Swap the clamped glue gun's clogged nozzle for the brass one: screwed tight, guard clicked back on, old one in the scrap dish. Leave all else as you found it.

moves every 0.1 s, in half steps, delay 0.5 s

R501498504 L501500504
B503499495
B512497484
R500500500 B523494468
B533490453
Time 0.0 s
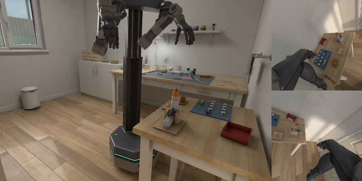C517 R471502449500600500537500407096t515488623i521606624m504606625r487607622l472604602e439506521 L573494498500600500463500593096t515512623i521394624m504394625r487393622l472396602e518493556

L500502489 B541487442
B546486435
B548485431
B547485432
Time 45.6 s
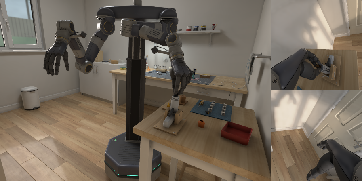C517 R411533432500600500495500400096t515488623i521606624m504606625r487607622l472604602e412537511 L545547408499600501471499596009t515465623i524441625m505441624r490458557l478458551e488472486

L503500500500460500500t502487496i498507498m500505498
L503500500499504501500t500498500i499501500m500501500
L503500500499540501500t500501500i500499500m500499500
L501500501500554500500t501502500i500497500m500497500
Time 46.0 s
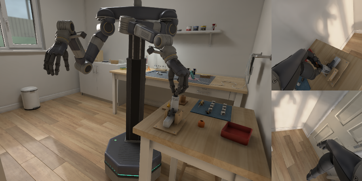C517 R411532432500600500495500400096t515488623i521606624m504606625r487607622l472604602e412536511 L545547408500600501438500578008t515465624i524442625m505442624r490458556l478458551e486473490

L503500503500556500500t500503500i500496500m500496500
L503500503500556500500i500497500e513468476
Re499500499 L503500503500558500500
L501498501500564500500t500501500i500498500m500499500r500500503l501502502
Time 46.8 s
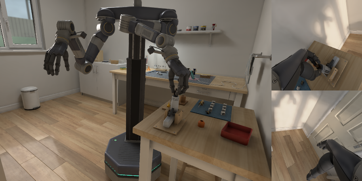C517 R411532432500600500495500400096t515488623i521606624m504606625r487607622l472604602e412537510 L545548408500600501459499591017t514470624i525437625m505437625r490457556l478458551e488470486

L503500503500586500500t500501500r500500502l501500502
L503500503499582501500e559516443
L501500504499582501500r500500502
L501498501500586500500r500500502l500500501e564520451
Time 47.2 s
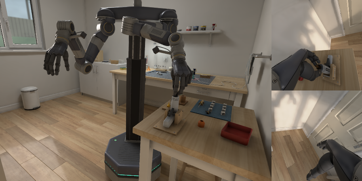C517 R411532432500600500495500400096t515488623i521606624m504606625r487607622l472604602e412537511 L545547408500600500503499600019t514470624i524436625m506436625r490459560l478460555e492475480

L503500503501594501500l500500501
L503500503501600501500e566518461
L503500503500604500500
L501498501499598501500t500496500i500504500m500504500
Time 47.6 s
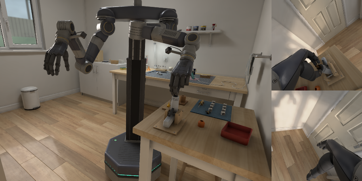C517 R411532432500600500495500400096t515488623i521606624m504606625r487607622l472604602e412537511 L545547408500600499568500573021t515471624i524436625m506435625r490459564l479461558e506482465

L501500504501578501500
L501500504501552501500t500496500i500504500e531506489
L500498503500524500500t500499500i500504500m500504500
Lt500501500i500505500m500504501
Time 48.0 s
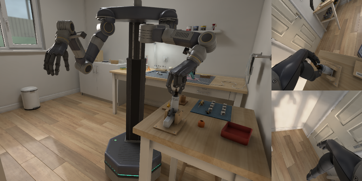C517 R411532432500600500495500400096t515488623i521606624m504606625r487607622l472604602e412537511 L545547408500600500598500519021t515471624i524436625m506435625r490459565l478461559e517485458

Li500500499m500504501
L501500501t501491498i499502499m500501499
Lt502481494i499506497m500504496r500500497l501500498
Lt502478492i498509497m500507495
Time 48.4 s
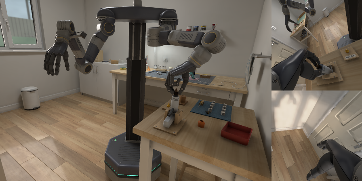C517 R412532432500600500495500400096t515488623i521606624m504606625r487607622l472604602e412536511 L546547408500600500591500458014t515468624i524440625m506439625r490459565l478461559e527488455

L501500501i498510497m499508496r500500497l501500497
L501498501t500485495i498507498m499506497r500500497
Ll500500498
Lt500486495i499508497r500500497l500500498
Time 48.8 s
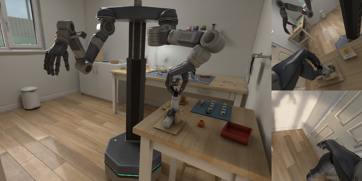C517 R411532432500600500495500400096t515488623i521606624m504606625r487607622l472604602e412536511 L545547408500600500591500458012t515468624i524441625m506441625r490459565l478461559e527488455

Ll500499498
Lr500499497l500499498
L501500501499482501500l500499498
L501500501499458501500t500485495i498508497r500499498l500499498
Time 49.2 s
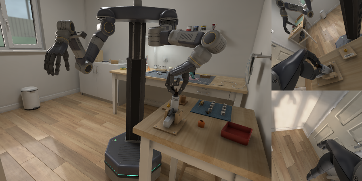C517 R412532432500600500495500400096t515488623i521606624m504606625r487607622l472604602e412536511 L546547408500600500591500458009t516465624i523441625m505441624r490459561l479461556e527488454

L501498501499430499500t501482494i498509497m500508497e466484511
L500498500499406499500t502480493i498510496m500509496r499499499l500499499
L500500500500396500500t503480492i497511496m500510496e439476529
L500498500500398500500r500499499
L500498500500404500500r500499499e436478540
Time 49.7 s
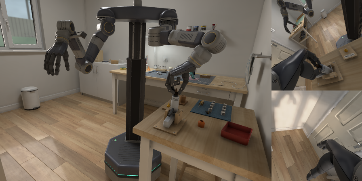C517 R412532432500600500495500400096t515488623i521606624m504606625r487607622l472604602e412536511 L546548408500600500595500467009t515465624i524442625m505441624r490459558l478459553e525488455

L501500499500412500500
L501500499500416500500e444482546
L501500499499418499500
L501500499499416499500e444478557
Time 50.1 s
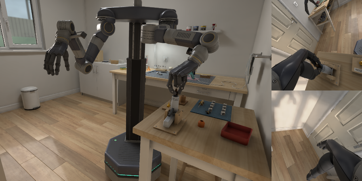C517 R411532432500600500495500400096t515488623i521606624m504606625r487607622l472604602e412537511 L546547408500600500594500535009t515465624i524442625m506441624r490458556l478458551e513483461

L503500500501412499500
L504500499501414499500e455474557
Re500498500 L503500500500422497500e468456545
L504500501500426497500e481446532
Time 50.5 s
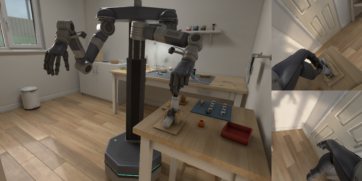C517 R411532432500600500495500400096t515488623i521606624m504606625r487607622l472604602e412536511 L545547408500600500559500581009t515466624i523442625m506442624r490457556l478458551e503480468

L504500501500434500500
L504500501500444500500
L504500501500448500500t501478492
L506500500500448500500t500484494i499507497m500506497e486560522
